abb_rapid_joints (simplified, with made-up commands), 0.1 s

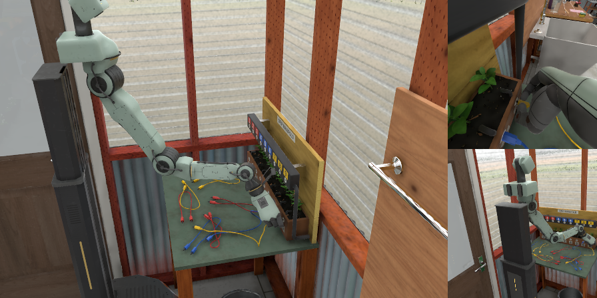R joints 23 27 66 -17 -61 83, 722 -298 68, 47 19 -86, 0 -98 -21, 0, tips 22 41 130, 25 67 132, 8 54 77, -13 51 68. Torso joints 785. Base. Camera 235 -1622 1121, 17 88 -45, 98 -20 -2
MoveAbsJ [22.9,27.1,65.5,-17.1,-61.4,83.1], v10, fine, tool0;
g_MoveTo 0.0;
Set_thumb [21.8,41.0,129.6];
Set_index [24.6,66.7,131.5];
Set_middle [8.3,53.6,76.5];
Set_ring [-13.4,51.1,68.3];
Set_torso [785.1];
Set_base [0.0,0.0,0.0];

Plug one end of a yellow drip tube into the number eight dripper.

MoveAbsJ [22.7,27.7,64.7,-17.3,-60.9,83.4], v40, fine, tool0;
Set_thumb [25.8,64.9,115.5];
Set_index [29.5,44.7,115.5];
Set_middle [8.3,53.8,76.6];
Set_ring [-13.4,51.2,68.3];
Set_base [0.1,0.0,0.0];
